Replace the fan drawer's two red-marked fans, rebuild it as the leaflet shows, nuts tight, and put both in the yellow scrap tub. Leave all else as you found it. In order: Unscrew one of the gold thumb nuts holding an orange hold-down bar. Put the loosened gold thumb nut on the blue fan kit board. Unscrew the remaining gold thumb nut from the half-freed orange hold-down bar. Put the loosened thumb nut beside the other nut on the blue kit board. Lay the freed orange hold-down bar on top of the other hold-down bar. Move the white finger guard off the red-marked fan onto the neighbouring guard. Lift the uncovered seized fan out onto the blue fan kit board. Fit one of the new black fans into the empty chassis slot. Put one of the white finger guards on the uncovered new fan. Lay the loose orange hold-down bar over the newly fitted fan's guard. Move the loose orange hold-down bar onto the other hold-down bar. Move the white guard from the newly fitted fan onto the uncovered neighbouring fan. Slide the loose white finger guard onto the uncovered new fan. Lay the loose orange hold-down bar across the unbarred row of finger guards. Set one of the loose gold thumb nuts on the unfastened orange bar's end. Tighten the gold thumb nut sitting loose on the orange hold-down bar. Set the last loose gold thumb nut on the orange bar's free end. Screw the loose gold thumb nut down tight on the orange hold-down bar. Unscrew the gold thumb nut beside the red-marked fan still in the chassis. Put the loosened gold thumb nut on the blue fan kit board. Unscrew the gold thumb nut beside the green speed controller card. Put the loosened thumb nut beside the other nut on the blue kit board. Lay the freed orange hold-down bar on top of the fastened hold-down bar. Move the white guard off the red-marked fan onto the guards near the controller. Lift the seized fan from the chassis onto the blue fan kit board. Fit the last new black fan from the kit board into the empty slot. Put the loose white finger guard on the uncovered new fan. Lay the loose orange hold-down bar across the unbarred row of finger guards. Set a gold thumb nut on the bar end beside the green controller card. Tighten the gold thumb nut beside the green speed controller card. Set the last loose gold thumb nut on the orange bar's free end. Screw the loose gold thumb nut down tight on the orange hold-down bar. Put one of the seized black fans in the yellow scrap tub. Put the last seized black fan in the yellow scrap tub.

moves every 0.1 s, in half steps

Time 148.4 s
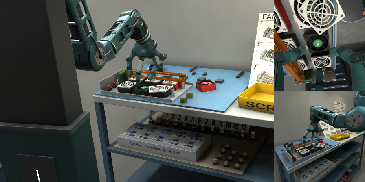C521 R491625614476596514407482468065t500458653i530517653m460523652e455581545

R497524502508468494500
R497524500505486496500
R499516498
hold
hold
hold
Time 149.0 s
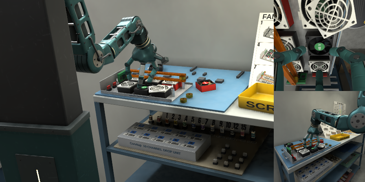C521 R491629614477596515413487453065t500458653i530517653m460523652e453582542

Rt500492499i514508499m497502500
hold
hold
Ri505503500
hold
